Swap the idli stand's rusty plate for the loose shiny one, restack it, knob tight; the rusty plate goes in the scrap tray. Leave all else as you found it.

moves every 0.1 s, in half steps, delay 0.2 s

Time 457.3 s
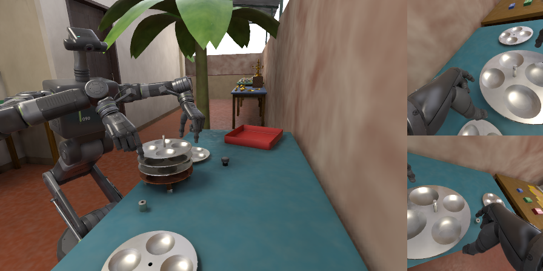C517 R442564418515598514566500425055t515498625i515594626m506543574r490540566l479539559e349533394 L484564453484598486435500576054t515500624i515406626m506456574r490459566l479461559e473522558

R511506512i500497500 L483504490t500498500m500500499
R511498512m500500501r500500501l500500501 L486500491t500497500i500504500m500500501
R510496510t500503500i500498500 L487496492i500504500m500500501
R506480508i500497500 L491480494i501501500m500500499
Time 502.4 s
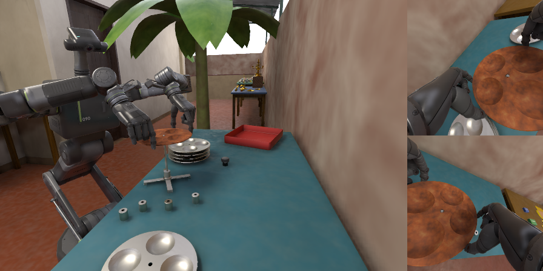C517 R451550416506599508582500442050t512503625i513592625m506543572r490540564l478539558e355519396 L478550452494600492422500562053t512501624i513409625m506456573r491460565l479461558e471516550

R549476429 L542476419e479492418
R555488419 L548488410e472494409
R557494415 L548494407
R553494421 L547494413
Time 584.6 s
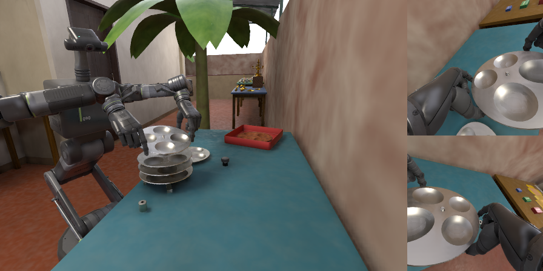C517 R445564421516598513563500423052t514501624i514593625m507544573r490541565l479540558e352525396 L481563450484598487436500577049t515496624i514407625m506456573r490460565l479460558e474526555

R485502494t500499500i500501500m500500501 L506502511t500502500i501500500m500500501r500500501l500500501
R483498488t499498500i500502500 L511498514t500505500i501498500e501494512
R482494486t499500500i500501500 L514494515t500504500i501498500
R486478491t500497500i500503500r500500501l500500501 L513484510t500504500i500497500m500500501r500500501
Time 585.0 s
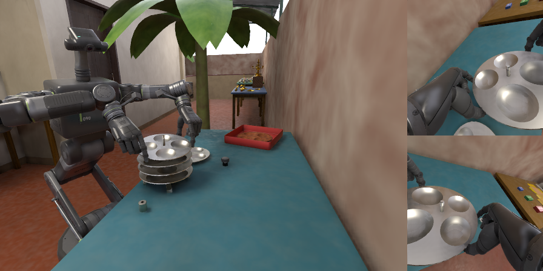C517 R444566420517598513563500423052t514501624i514593625m506543573r490541565l479540558e349526395 L481566451484598487437500577050t515497624i515408626m506456573r490460565l479460559e474527557

R492462493t501499500i501500500m500500501 L509470508
R497462490502498499500 L504458515500496497500i500499500
R500476480503496498500t502504500i501496500l500499501 L504456525499488498500
R504494469505494496500t501504501l500499500 L506462544500478500500
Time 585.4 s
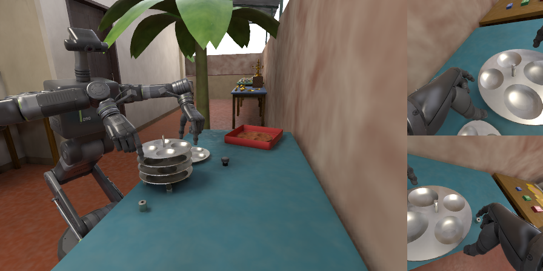C517 R442562418517598513564500423055t514499624i514595625m506543574r490541565l479540559e347524394 L484563453484598487436500577056t515502624i515405625m506456574r490460566l479460559e474524558

R505510461504494495500t501504501m500500499r500500499l500500499 L511474560501472502500
R506518458504492495500i500498500m499500500r500500501l501500500 L511482557500474500500
R504520459505492494500t500502500i500497501m500500499r499500500 L508486544500480500500
R504522459506492495500t500500499i500496500m500500501r500500501l500500501 L503492523500488500500
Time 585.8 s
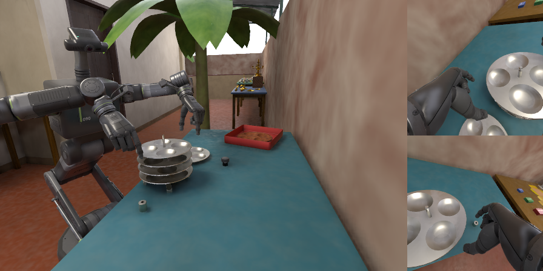C517 R443562411519597517567500426050t515503625i515591625m506544574r490540565l478539559e343527393 L486556462487598484425500566057t515502624i515405626m506456574r490460566l479460559e473522566

R505524461506494495500t500502499i500494500
R505526461505494494500t500504500i500496500
R503526465505492494500t500506500i500495500
R503526465505492494500t500506500i500495500
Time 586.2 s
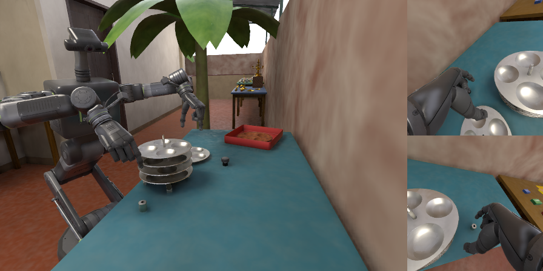C517 R444567403521595522571501429045t515505624i515586625m506543574r490540566l478539560e339531392 L487555467488598483421501561057t515502624i515405626m506456574r490460566l479460559e473521568

R503528465505492494500i500495500
R505530464505492494500t500504500i500495500
R503530465506494495500t500507500i500495500
R503530465505494494500t500504500i500495500
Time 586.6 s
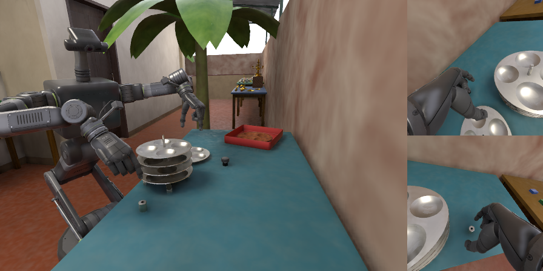C517 R445573396523593527575500434036t515511624i515580625m506544575r490540566l478539560e336535392 L487555466488598483421501561057t515502624i515405626m506456574r490460566l479460559e473521568

R504530466504492495500t500504500i500495500
R504528469504492495500t500503500i500496500
R503522475505494496500t500504500i500497500
R502512486t500504500
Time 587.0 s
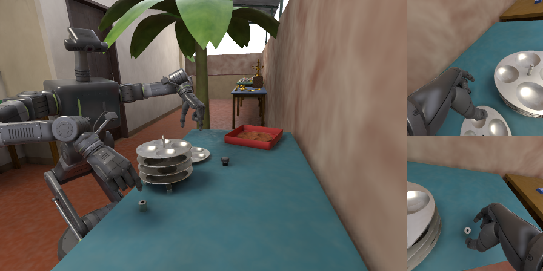C517 R447579389525592532578500438028t515516624i515574625m506544575r490540566l478539560e336538392 L487555466488598483421501561057t515502624i515405626m506456574r490460566l479460559e473521568

Rt499500500
R498498501t499500500i500498500m500500499r500500499l500500499
Rt500501500i500499500m500500499r499500500l501500500
R498498501i500499500
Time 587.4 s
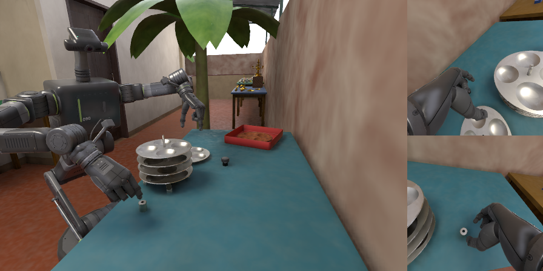C517 R447582386525591534579500439024t515519624i515572625m506544575r490540566l478539560e336540392 L487555466488598483421501561057t515502624i515405626m506456574r490460566l479460559e473521568

Ri500499500r500500499l500500499
Rm500500501r501500500l500500499
R501496504t500501500i499501500l500500501 L498498504
Rr500500501l500500501
Rt500501500i500501500 L500498503
